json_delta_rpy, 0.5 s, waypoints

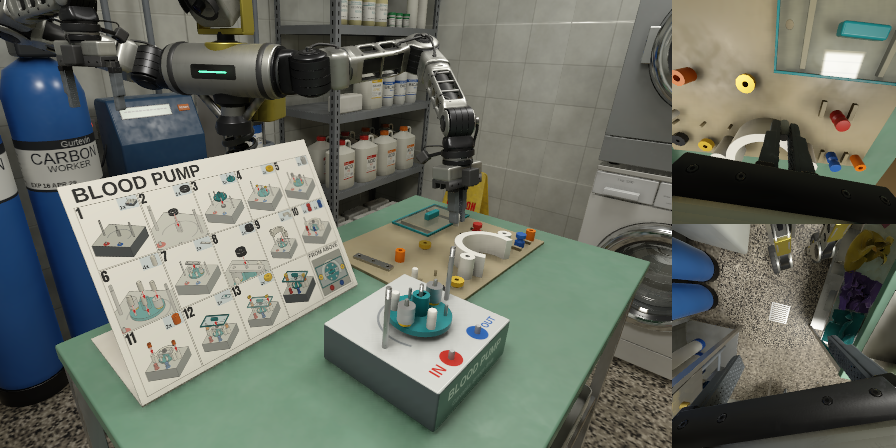R 295 -172 314, 0 0 -100, 0 100 0, 110. L 108 589 79, 9 12 -99, -80 60 0, 11. Base. Camera 1026 580 440, -88 -26 -40, -29 96 1

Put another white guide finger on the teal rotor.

{"right": {"position": {"x": 0.2, "y": 0.0, "z": -0.1}}, "left": {"position": {"x": 172.3, "y": -0.9, "z": 71.2}, "rotation": {"roll": 0.0, "pitch": 0.0, "yaw": -0.1}, "grip": 0.00}}
